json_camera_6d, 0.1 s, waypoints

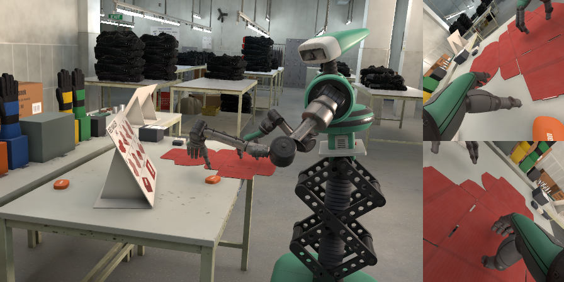R 178 73 2001, -6 97 22, -98 -10 19, 60, tips 15 9 124, 21 84 126, 4 85 125, -12 85 122, -28 87 109. L -53 97 1798, -6 92 38, 5 38 -92, 87, tips 60 -19 121, 23 -122 116, 4 -121 123, -13 -115 119, -29 -106 101. Base. Camera 1305, 5 -98 -21
{"right": {"position": [0.178, 0.073, 2.001], "rotation": [-0.202, 0.204, -0.958, -0.978, -0.097, 0.186], "gripper": 0.060, "thumb": [0.015, 0.009, 0.124], "index": [0.021, 0.084, 0.126], "middle": [0.004, 0.085, 0.125], "ring": [-0.012, 0.085, 0.122], "little": [-0.028, 0.087, 0.109]}, "left": {"position": [-0.053, 0.097, 1.798], "rotation": [0.997, 0.036, 0.069, 0.050, 0.380, -0.924], "gripper": 0.087, "thumb": [0.060, -0.019, 0.121], "index": [0.023, -0.122, 0.116], "middle": [0.004, -0.121, 0.123], "ring": [-0.013, -0.115, 0.119], "little": [-0.029, -0.106, 0.101]}, "base": [0.000, 0.000, 0.000]}

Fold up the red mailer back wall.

{"right": {"position": [0.178, 0.073, 2.001], "rotation": [-0.201, 0.202, -0.959, -0.978, -0.092, 0.186], "gripper": 0.060, "thumb": [0.015, 0.009, 0.124], "index": [0.021, 0.085, 0.126], "middle": [0.004, 0.085, 0.125], "ring": [-0.012, 0.086, 0.122], "little": [-0.027, 0.087, 0.109]}, "left": {"position": [-0.052, 0.098, 1.798], "rotation": [0.997, 0.035, 0.073, 0.054, 0.380, -0.923], "gripper": 0.028, "thumb": [0.057, -0.104, 0.075], "index": [0.027, -0.141, 0.099], "middle": [0.004, -0.150, 0.105], "ring": [-0.017, -0.143, 0.100], "little": [-0.040, -0.122, 0.086]}, "base": [0.000, 0.000, 0.000]}
